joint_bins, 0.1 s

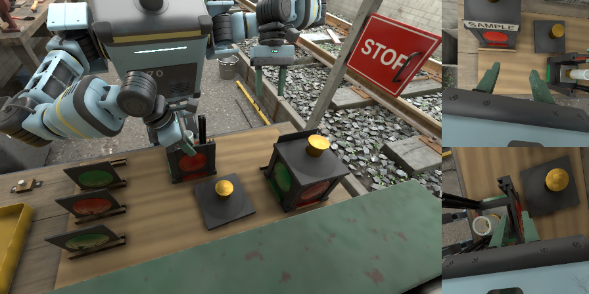R joints 104 23 -66 99 -94 85 -14, 499 5 158, 3 44 -90, 100 -5 1, 24. L joints 150 68 -98 132 -90 80 53, 449 265 261, 49 -11 -87, -22 -98 0, 55. Torso joints 396. Base. Camera 883 -55 578, -63 25 -73, 34 94 3

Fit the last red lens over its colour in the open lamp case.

130 131 131 128 132 131 127 56 128 128 128 128 128 128 128 127 128 128 128 128
